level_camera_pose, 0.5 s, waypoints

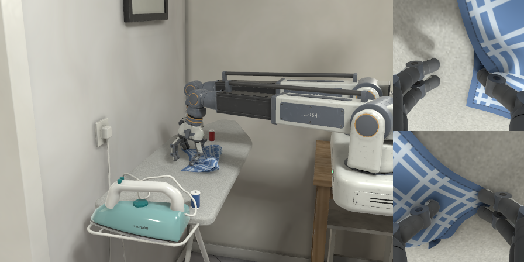R -17 552 1678, -3 100 2, -81 -3 58, 46, tips 0 -32 145, 12 31 147, -12 31 147. L -47 546 1519, -23 97 8, 91 25 -33, 44, tips 0 31 146, 12 -30 147, -12 -30 147. Camera 1451, 0 28 96, 100 0 0
R496638670497600502419497558046t500500500i500500500m500500500 L488637630477597508591525467044t500500500i500500500m500500500

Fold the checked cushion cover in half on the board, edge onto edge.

R496640669497600502419497558031t500510497i500491498m500491498 L488637630476597508591525467046t500501500
